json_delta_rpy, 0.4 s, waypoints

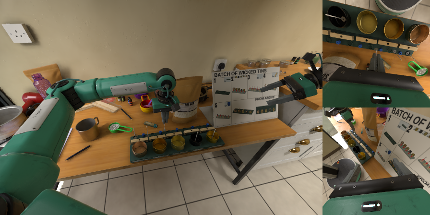R 697 -264 233, 3 77 -64, 100 -4 0, 100. L 548 141 105, 0 0 -100, -49 87 0, 1. Base. Head 18 38. Camera 138 26 518, 75 24 -62, 31 -95 0

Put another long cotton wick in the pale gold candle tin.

{"right": {"position": {"x": -0.2, "y": -0.1, "z": 0.1}}, "left": {"position": {"x": -34.1, "y": -54.4, "z": 25.8}, "grip": 0.00}, "head": {"pan": -0.1, "tilt": 0.0}}
